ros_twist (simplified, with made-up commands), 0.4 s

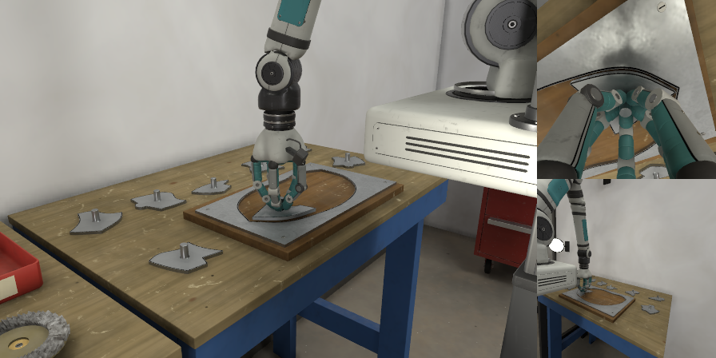R 386 143 50, 0 0 -100, 99 16 0, 8, tips 0 -14 146, 11 -4 147, 6 9 147, -8 9 147, -13 -5 146. Base. Camera -162 757 380, 65 -69 -32, -73 -68 -1

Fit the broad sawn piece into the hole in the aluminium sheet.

twist: {linear: {x: 0.001, y: 0.002, z: -0.016}, angular: {x: 0.00, y: 0.00, z: 0.00}}
gripper: {position: 0.000}
thumb: {thumb_x: 0.000, thumb_y: 0.000, thumb_z: 0.000}
index: {index_x: 0.000, index_y: 0.000, index_z: 0.000}
middle: {middle_x: 0.000, middle_y: 0.000, middle_z: 0.000}
ring: {ring_x: 0.000, ring_y: 0.000, ring_z: 0.000}
little: {little_x: -0.002, little_y: 0.002, little_z: 0.002}
cmd_vel: {linear: {x: 0.000, y: 0.000}, angular: {z: 0.000}}
